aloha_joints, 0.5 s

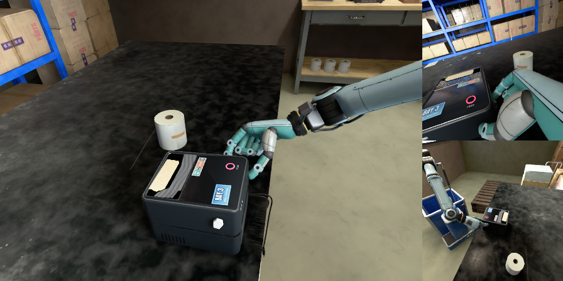R joints 10 -6 31 103 81 46 -56, 845 103 131, -1 74 -68, 100 5 4, 35, tips 18 20 148, 19 95 149, 7 52 77, -11 49 68, -26 49 62. Camera 523 492 585, 60 -54 -59, -70 -72 -4
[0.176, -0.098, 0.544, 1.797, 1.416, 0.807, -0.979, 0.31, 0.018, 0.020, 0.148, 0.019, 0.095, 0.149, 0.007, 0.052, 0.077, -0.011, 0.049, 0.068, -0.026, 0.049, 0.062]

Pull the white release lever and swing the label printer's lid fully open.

[0.158, -0.065, 0.472, 1.777, 1.264, 0.803, -0.805, 0.18, 0.020, 0.048, 0.142, 0.021, 0.066, 0.143, 0.007, 0.053, 0.075, -0.012, 0.052, 0.066, -0.025, 0.050, 0.061]
